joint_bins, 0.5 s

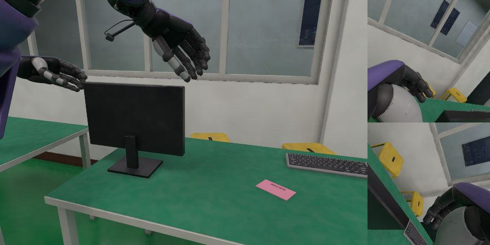R joints -19 135 34 117 -107 77 -127, 727 -568 1178, -2 -59 -81, 99 -10 5, 62, tips 26 38 218, 37 126 219, 7 126 219, -22 127 213, -48 130 191. L joints 57 33 -40 122 52 -57 91, 730 -15 1136, 0 -91 -41, -100 1 -3, 90, tips 26 -24 218, 37 -140 219, 7 -140 219, -22 -142 213, -48 -145 191. Torso joints 378. Camera -140 -836 1264, 91 31 -29, 32 -95 0

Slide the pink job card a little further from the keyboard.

85 143 188 132 116 175 123 94 128 128 128 128 128 128 128 128 128 128 128 128 128 128 128 124 124 128 133 116 122 143 136 128 128 128 128 128 128 128 128 128 128 128 128 128 128 128 128
